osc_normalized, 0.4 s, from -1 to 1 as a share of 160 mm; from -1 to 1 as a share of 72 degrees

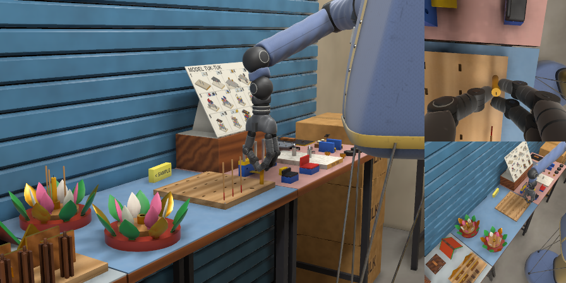R 410 -484 68, 0 0 -100, -90 44 0, 0, tips 0 -14 176, 15 14 178, -15 4 175. Base. Camera 274 1370 503, 16 -97 -19, -99 -16 -1

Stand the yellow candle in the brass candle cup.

[0.004, 0.003, 0.157, 0.000, 0.000, 0.000, 1.00, 0.000, 0.000, 0.000, 0.000, 0.000, 0.000, 0.000, 0.000, 0.000, 0.000, 0.000, 0.000]
